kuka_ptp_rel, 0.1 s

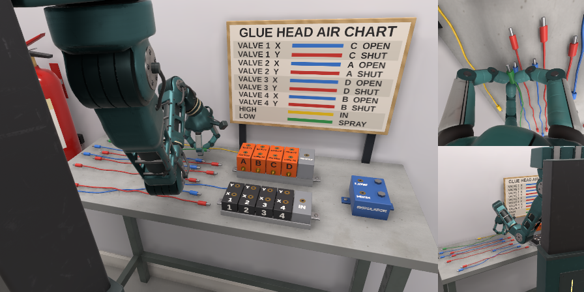R joints -32 23 106 -35 -102 -134, 485 176 39, 4 3 -100, -87 49 -2, 9, tips 0 -12 135, 13 7 135, -10 6 134. Torso joints 645. Base. Camera -194 -362 534, 72 50 -48, 54 -84 -5

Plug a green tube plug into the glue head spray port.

PTP_REL {A1 0.18, A2 -3.37, A3 4.88, A4 4.69, A5 1.24, A6 -5.98}
GRIP(0.0)
